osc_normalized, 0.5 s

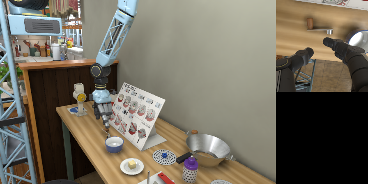R 326 -174 131, -3 1 -100, 12 -99 -1, 52, tips 0 -33 176, 30 11 178, 0 43 178, -30 126 155. Camera -10 -1066 592, 52 80 -30, 84 -54 3

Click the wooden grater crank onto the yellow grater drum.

[0.065, -0.077, -0.255, -0.023, -0.028, 0.151, 0.31, 0.000, 0.000, 0.000, 0.000, 0.000, 0.000, 0.000, 0.000, 0.000, 0.000, 0.000, 0.000]
